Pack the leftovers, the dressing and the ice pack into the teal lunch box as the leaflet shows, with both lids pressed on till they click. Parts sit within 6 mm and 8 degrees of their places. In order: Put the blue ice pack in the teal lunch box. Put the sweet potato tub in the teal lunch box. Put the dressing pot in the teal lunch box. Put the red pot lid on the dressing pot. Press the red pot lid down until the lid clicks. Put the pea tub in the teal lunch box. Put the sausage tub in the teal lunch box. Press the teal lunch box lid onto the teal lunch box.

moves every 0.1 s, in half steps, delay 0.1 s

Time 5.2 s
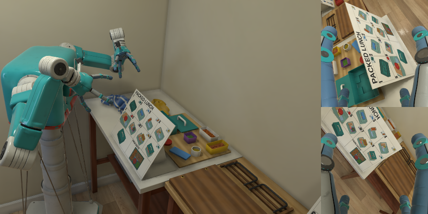C527 R452610481554563556570504428126t500427623i572500623m500572623r428500623e402639421 L468621588536566434423480439126t500573623i573500623m500427623r427500623e442644667

R500456500e503462503 L500456500e495452510
R498452501e503458501 L498452501e497448510
R498454501e503460501 L498454501e496452508
R498454501e503458501 L498454501e496450508
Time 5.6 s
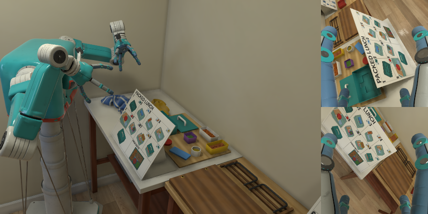C527 R453600481554563556570504428126t500427623i572500623m500572623r428500623e404630422 L468612588536566434423480439126t500573623i573500623m500427623r427500623e442632669

R497452499e503458501 L498452501e497448510
R497456499e503462503 L498456501e497450510
R498460501e503466503 L498460501e495454510
R498466501e501472504 L497466499e493458511
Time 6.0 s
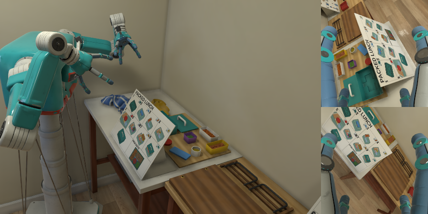C527 R453591481554563556570504428126t500427623i572500623m500572623r428500623e404621422 L468603588536566434423480439126t500573623i573500623m500427623r427500623e441621671

R498478501e501484504 L497480499e494470513
hold
hold
hold
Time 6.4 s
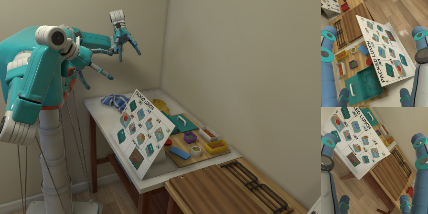C527 R453588481554563556570504428126t500427623i572500623m500572623r428500623e405617423 L468600588536566434423481439126t500573623i573500623m500427623r427500623e440615673

hold
hold
R497498499 E505501
R497498499 L499496498 E523503
